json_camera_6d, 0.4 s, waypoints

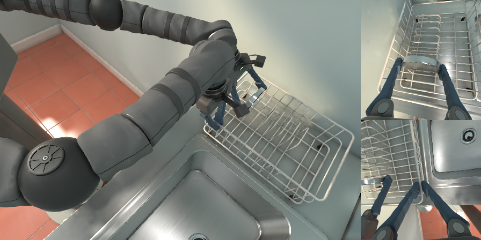R 112 9 634, 19 54 82, -66 69 -30, 4. L 252 -75 719, 56 63 54, -65 73 -19, 106. Camera 664, 7 -51 -86
{"right": {"position": [0.112, 0.009, 0.634], "rotation": [0.730, 0.482, -0.484, -0.656, 0.693, -0.299], "gripper": 0.004}, "left": {"position": [0.252, -0.075, 0.719], "rotation": [0.511, 0.247, -0.823, -0.655, 0.732, -0.187], "gripper": 0.106}}

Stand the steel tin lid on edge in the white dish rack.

{"right": {"position": [0.112, 0.009, 0.634], "rotation": [0.731, 0.481, -0.484, -0.655, 0.694, -0.298], "gripper": 0.000}, "left": {"position": [0.250, -0.066, 0.736], "rotation": [0.513, 0.247, -0.822, -0.654, 0.733, -0.188], "gripper": 0.088}}
